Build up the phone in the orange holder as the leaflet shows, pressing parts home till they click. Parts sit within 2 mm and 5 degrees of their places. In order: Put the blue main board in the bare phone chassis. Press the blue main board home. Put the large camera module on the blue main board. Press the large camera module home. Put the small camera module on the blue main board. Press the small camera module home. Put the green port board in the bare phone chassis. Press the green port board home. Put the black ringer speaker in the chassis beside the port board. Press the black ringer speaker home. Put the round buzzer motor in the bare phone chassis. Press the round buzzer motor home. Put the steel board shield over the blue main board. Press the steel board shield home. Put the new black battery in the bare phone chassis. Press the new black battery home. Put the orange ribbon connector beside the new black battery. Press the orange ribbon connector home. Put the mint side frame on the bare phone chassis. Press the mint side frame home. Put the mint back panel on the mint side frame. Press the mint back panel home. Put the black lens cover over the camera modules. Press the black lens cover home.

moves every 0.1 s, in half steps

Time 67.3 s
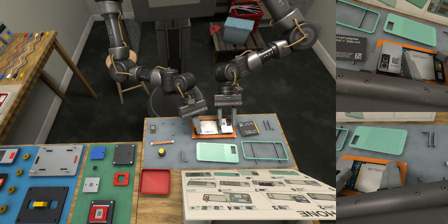C558 R523658324527565429406501465000e438633394 L552657331500558418400500499045e621606400

R498508502
R500508500
R500506500
R498506502
R498510502
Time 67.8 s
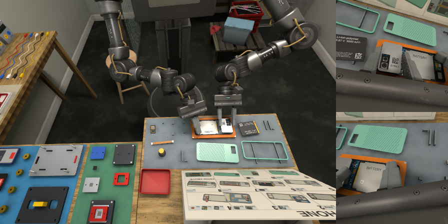C558 R523659324527564428406500465000e438633395 L552657331500557418400500499045e621606400

R498512500
R498512500
hold
R498512500
hold
hold
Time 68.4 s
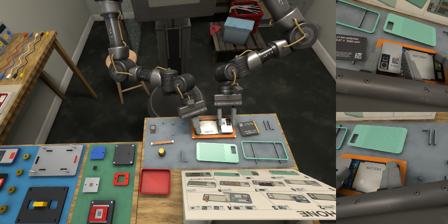C558 R523659324528564428406501465000e438633395 L552657331500557418400500499045e621606400

R498502500
R500492500502500502528
R502484504
R501480512
R499488512
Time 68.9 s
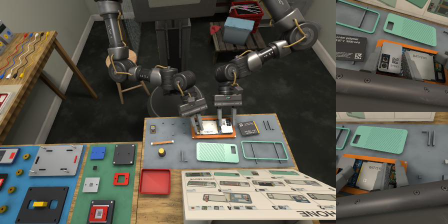C558 R523656326527564428406500465022e438632394 L552657331500558418400500499045e621606400

hold
hold
R500500498
hold
hold
hold
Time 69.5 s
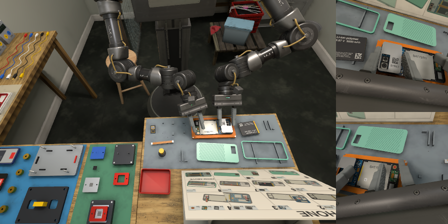C558 R523656326527564428406500465028e437632394 L552657331500557418400500499045e621606400

R498478500
R494452500500504500500
R480426501500508500500
R464410500500512500500
R444408501500514500500
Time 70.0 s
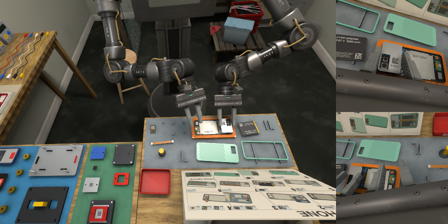C558 R517639326522564427404500471028e435627388 L552657331500557418400500499045e621606400

R430418502500516500540
R414430501500520500540e446456459
R404442503500520500540e436456465
R398452505500520500540
R394460504500520502540
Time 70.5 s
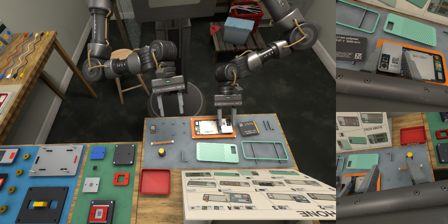C558 R493623327510564424401501488065e419617379 L552657331500558418400500499045e621606400

R390468502500518502540
R388474502500518500537
R390482504502518500500e421482518
R386484504500518500500
R386486504500518502500
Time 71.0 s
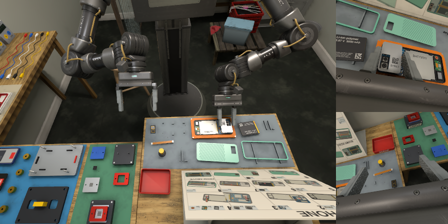C558 R463617328498564423400501504110e398612383 L552657331500558418400500499045e621606400

R390490506500516502500
R390492506500516500500
R394496504500516500500e430486542
R408498503500514500500e442484537
R432498502500510502500
